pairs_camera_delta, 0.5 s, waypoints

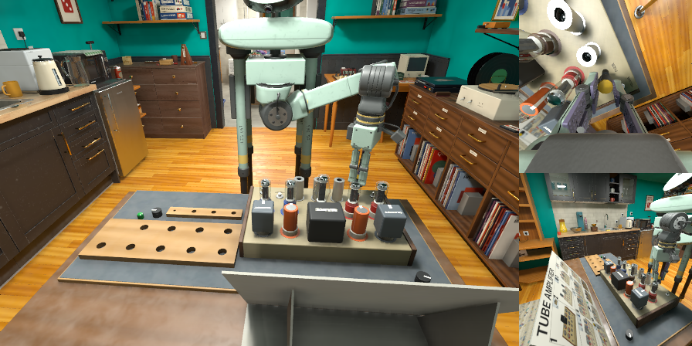R 272 5 745, 2 87 49, 56 -41 72, 24. Base. Camera 514, -2 -88 -48

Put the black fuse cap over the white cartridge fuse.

position x=+0 y=+9 z=+5 rotation rx=-0.2 ry=+0.1 rz=+0.0 grip=-24 | base forward=+0 left=+0 turn_left=+0.0
